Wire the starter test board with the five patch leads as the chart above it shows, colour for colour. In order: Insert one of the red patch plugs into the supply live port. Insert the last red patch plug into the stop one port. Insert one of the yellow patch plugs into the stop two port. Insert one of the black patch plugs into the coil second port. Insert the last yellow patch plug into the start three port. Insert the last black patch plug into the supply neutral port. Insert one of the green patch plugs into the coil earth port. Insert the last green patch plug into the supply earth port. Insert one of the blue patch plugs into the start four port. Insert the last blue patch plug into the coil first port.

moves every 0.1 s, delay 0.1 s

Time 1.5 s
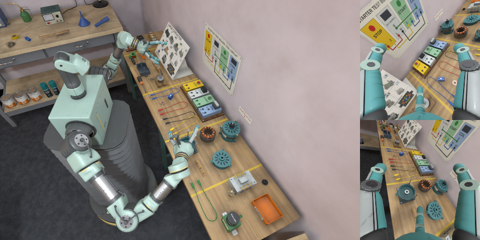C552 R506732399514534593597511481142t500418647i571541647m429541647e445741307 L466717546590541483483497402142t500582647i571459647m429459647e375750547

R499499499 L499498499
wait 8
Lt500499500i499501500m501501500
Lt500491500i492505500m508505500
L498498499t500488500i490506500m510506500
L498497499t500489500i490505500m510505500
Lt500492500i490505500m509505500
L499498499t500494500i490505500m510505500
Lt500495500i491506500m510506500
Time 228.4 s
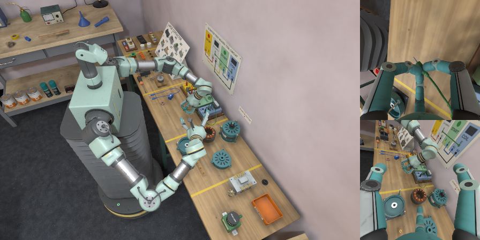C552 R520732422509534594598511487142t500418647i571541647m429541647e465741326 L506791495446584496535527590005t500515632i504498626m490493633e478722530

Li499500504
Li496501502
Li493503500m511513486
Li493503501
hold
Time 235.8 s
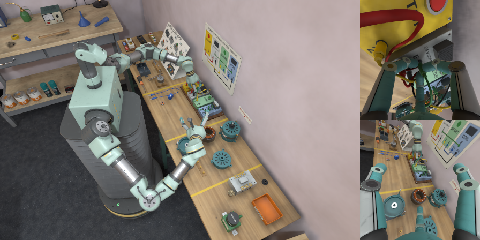C552 R520732422509534594598511487142t500418647i571541647m429541647e465741327 L529792542532593483583481553012t500514631i514495642m488494631e442724567

hold
hold
Lt500506502i504494488m494496502
Lt500507502i504493486
Lt500507502i505493486m493495503
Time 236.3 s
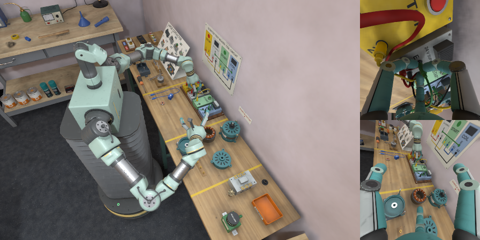C552 R520732422509534594598511487142t500418647i571541647m429541647e465741327 L529793542532593483583481553017t500518632i514493632m486492631e442724567

Lt500503501i505494493m493496503
Lt500499500i504494497m494496503
Li504495501
L496500499i503495503
L496498498i502496504m496499502
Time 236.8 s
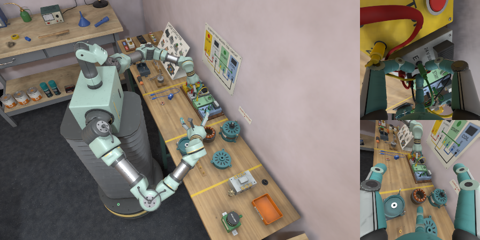C552 R520732422509534594598511487142t500418647i571541647m429541647e465741326 L530793542532593483583482553025t500520633i518490626m482489632e443724567

L497496498501498502500i501496505
L499494497502498505500i501496505m497500502
L501492497505498509500i500497504m499500501
L503489496507499512500i500498503
L504487496508499513500m500500501
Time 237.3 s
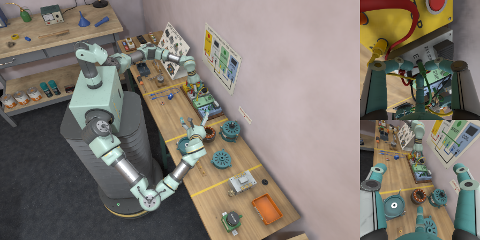C552 R520732422509534594598511487142t500418647i571541647m429541647e465741326 L530791542525596486584486553027t500519633i519487632m480489633e445723565

L504488496507500511500i499500501m501500500
L502491497504499508500i498501500
Li498502500m501501500
Li499503499m502501499
hold
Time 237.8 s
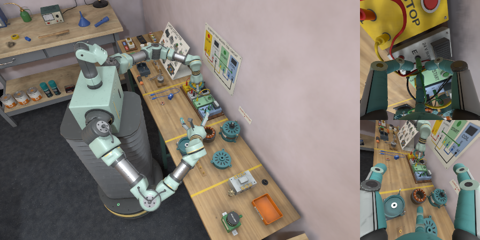C552 R520732422509534594598511487142t500418647i571541647m429541647e465741327 L531788541512599493585493553025t500519633i517488633m481490634e455718560

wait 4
L499499499
hold
hold
Lt500495500i496503500m505503500
L499498499
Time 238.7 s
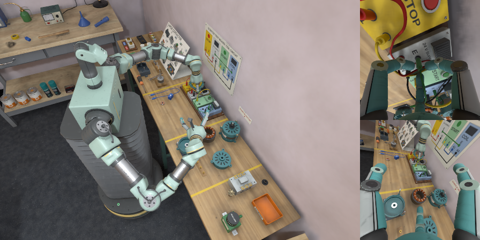C552 R520732422509534594598511487142t500418647i571541647m429541647e465741326 L531788541512599493584493553023t500519633i517490633m483490633e455718560

Lt500496500i496503500m505503500
Lt500496500i495502500m505503500
Lt500496500i495502500m505503500
Lt500495500i495502500m505503500
Lt500495499i500500499m505503499
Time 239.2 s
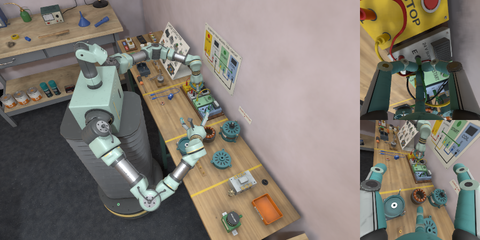C552 R520732422509534594598511487142t500418647i571541647m429541647e465741327 L531788541512599493584493553008t500512633i511493633m491495633e455718560

Lt500499499i498501499m501501499
Lt500492494i488507491m511506491
Lt500486489i481511484m517510484
L499499499t500485489i480512483m518511483
Lt500483487i478513480m520512481
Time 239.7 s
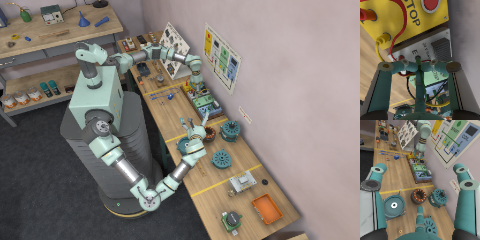C552 R520732422509534594598511487142t500418647i571541647m429541647e465741327 L531788541512599493584493553005t500511633i511493633m493496632e455718560

Lt500481485i476515477m521512479
Lt500480483i474516474m523513476
L499501498500501500500
L499505498
L499509499
L499513499
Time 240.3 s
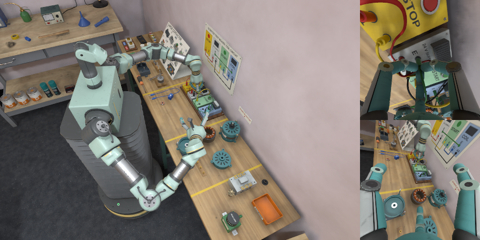C552 R520732422509534594598511487142t500418647i571541647m429541647e465741327 L531789541513599494585493553005t500511634i511493634m493496632e455719560

L499515499
L499518499
L499516499
L499515500
hold
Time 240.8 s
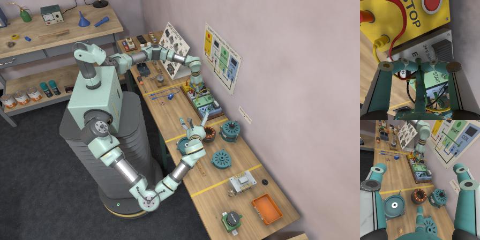C552 R520732422509534594598511487142t500418647i571541647m429541647e465741327 L531790541513599494585492553005t500511634i512494633m493496631e455720559

hold
hold
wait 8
L499510500m523513479
L499506500t500484486i477511480m518510485
L499503500t500496494i490504491m504502495
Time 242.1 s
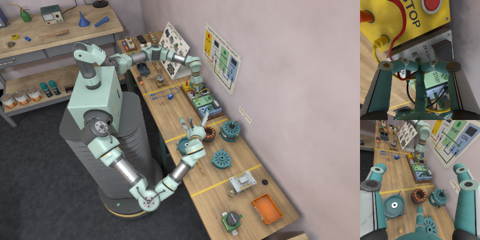C552 R520732422509534594598511487142t500418647i571541647m429541647e465741327 L531790541513599494585492553005t500511634i512495633m493496630e456720559

L499500500t500507498i503497498m492495502
L499498500t500510499i506495499m489493503
L499495500t500510501i507494501m487492505
L498488499t500504501i505496502m489494504
L498478499i501499501m492496503
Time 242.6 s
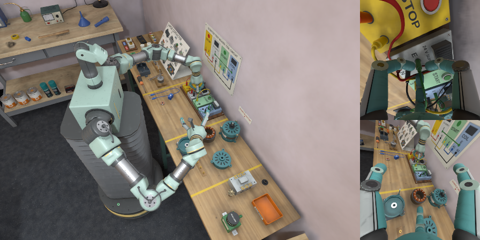C552 R520732422509534594598511487142t500418647i571541647m429541647e465741326 L531790542512599493585493552026t500521632i518489632m482489632e455719560

L496464500500498501500
L492452501499495504500m501501500
L483442503498489510500m504502499
L472440504497483515500m504503499
L455451506497478520500m503502499
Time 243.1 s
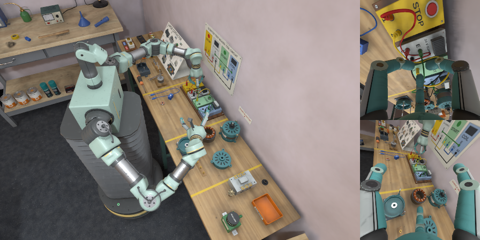C552 R520732422509534594598511487142t500418647i571541647m429541647e465741326 L527773542506600493581499559027t500521632i518490633m480488634e455712562

L442468507497476522500
L431489507498476523500
L427502508499477523500
L425511508501478523500
L426513508502479522500
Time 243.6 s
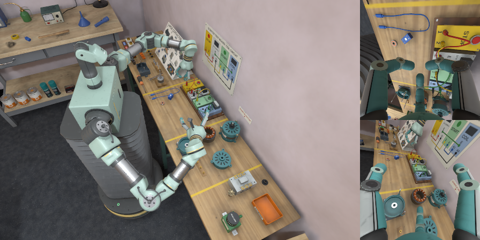C552 R520732422509534594598511487142t500418647i571541647m429541647e465741326 L501764545479597487553522582025t500521632i518490633m482490633e446703569

L426513508504479522500
L426514508504480522500
L427518508505482520500
L430525507504485517500
L438535506504491511500
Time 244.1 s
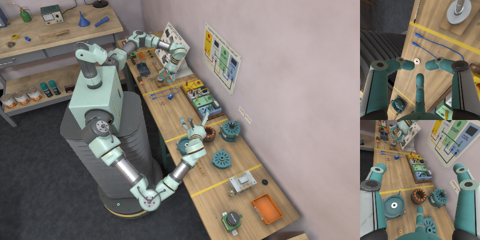C552 R520732422509534594598511487142t500418647i571541647m429541647e465741327 L466772549453586482515528595025t500521633i518490633m482490633e427706577

L448544505502495506500
L464548503
L478547502
L491538500
L497528500
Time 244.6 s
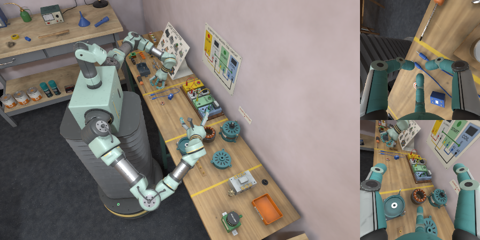C552 R520732422509534594598511487142t500418647i571541647m429541647e465741327 L451790551449584481509527596025t500521633i518490633m482490633e419710579

L499515499
hold
hold
hold
hold
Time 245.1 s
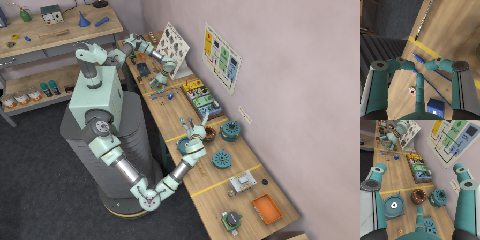C552 R520732422509534594598511487142t500418647i571541647m429541647e465741327 L451795551449584481510527596025t500521633i518490633m482490633e420713578

L492500495
L483503490500499500500
L469506484500498500500
L460509479500497500500
L456510477500497500500
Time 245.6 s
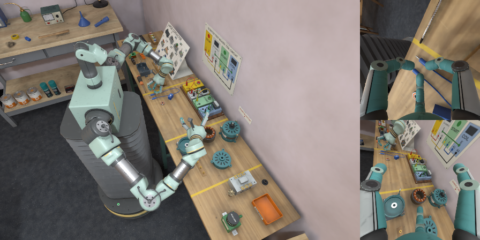C552 R520732422509534594598511487142t500418647i571541647m429541647e465741327 L445797548449584481508527596025t500521633i518490633m482490633e417713579

L459512478
L470516484500498500500
L483519491
L498516498
L508510503
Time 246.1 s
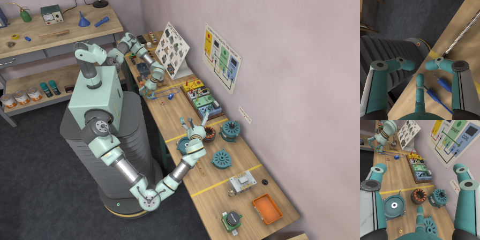C552 R520732422509534594598511487142t500418647i571541647m429541647e465741327 L431804541450584479505527596025t500521632i518490633m482490633e411712580

L514503506
L517500506
L517499506
L517499507
L517499507m498500500
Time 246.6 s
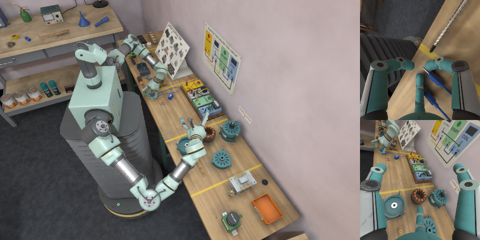C552 R520732422509534594598511487142t500418647i571541647m429541647e465741327 L437806543450584479505527596024t500521632i518490633m483489632e414715579

L517499507
L514500505
L511502504
L506502502m498501501
hold
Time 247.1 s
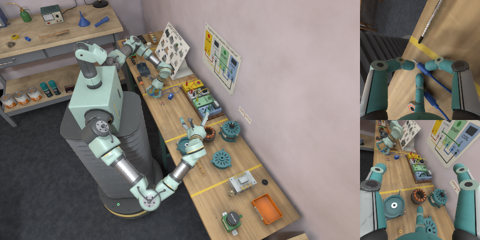C552 R520732422509534594598511487142t500418647i571541647m429541647e465741327 L444806546450584479505527596024t500520632i518490633m483489632e418717578

hold
hold
Lt500497501i496502500m502503500
Lt500496501i496503500m503503500
Li496503500m504503500
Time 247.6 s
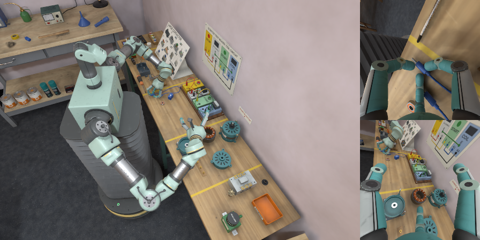C552 R520732422509534594598511487142t500418647i571541647m429541647e465741327 L444806546450584479505527596021t500518632i516490633m484490632e419717577

Lt500496500i496503500m504503500
Lt500496500i495502500m504503500
Lt500501500i499500500m504503500
Lt500500499i498502498m502501498
Lt500497498i495504496m504503496
